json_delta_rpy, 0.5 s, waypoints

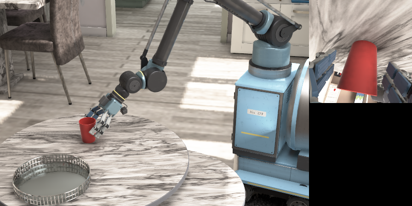R 813 690 525, 46 56 -68, -77 63 0, 98. Camera -221 2156 1459, 41 -81 -42, -90 -44 -1

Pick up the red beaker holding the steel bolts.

{"arm": {"position": {"x": 9.8, "y": 10.8, "z": -12.4}, "rotation": {"roll": 0.6, "pitch": 0.0, "yaw": -0.2}}}
